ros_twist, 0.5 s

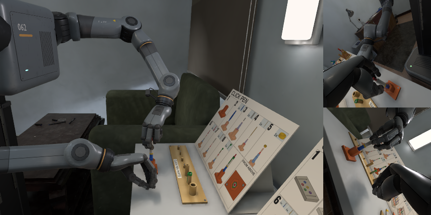R 469 -121 52, 56 -13 -82, 74 52 42, 0, tips 17 41 123, 24 52 124, 6 50 124, -13 51 121. L 472 28 114, -1 0 -100, 41 91 0, 24, tips 17 -27 123, 25 -67 125, 6 -67 125, -13 -40 67. Base. Camera 503 -678 466, 0 95 -30, 100 1 3

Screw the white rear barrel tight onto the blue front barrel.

right_twist: {linear: {x: 0.000, y: 0.000, z: 0.000}, angular: {x: 0.00, y: 0.00, z: 0.00}}
right_gripper: {position: 0.000}
right_thumb: {thumb_x: 0.000, thumb_y: 0.000, thumb_z: 0.000}
right_index: {index_x: 0.000, index_y: 0.000, index_z: 0.000}
right_middle: {middle_x: 0.000, middle_y: 0.000, middle_z: 0.000}
right_ring: {ring_x: 0.000, ring_y: 0.000, ring_z: 0.000}
left_twist: {linear: {x: -0.001, y: -0.004, z: -0.001}, angular: {x: 0.02, y: 0.01, z: 2.19}}
left_gripper: {position: 0.024}
left_thumb: {thumb_x: 0.000, thumb_y: 0.000, thumb_z: 0.000}
left_index: {index_x: 0.000, index_y: 0.000, index_z: 0.000}
left_middle: {middle_x: 0.000, middle_y: 0.000, middle_z: 0.000}
left_ring: {ring_x: 0.000, ring_y: 0.000, ring_z: 0.000}
cmd_vel: {linear: {x: 0.000, y: 0.000}, angular: {z: 0.000}}
